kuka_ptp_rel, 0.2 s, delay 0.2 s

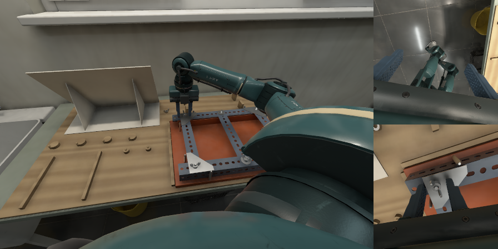R joints 61 57 -55 92 -105 101 64, 483 -353 91, -1 0 -100, -57 -82 0, 37. L joints 170 85 -134 125 -64 115 -98, 278 366 289, 1 0 -100, 62 -78 1, 110. Torso joints 419. Base. Head -39 43. Camera 94 -52 482, 57 -46 -68, -63 -78 0

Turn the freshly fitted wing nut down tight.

R: PTP_REL {A1 0.74, A2 0.59, A3 -1.24, A4 0.17, A5 0.80, A6 -1.03, A7 -25.50}
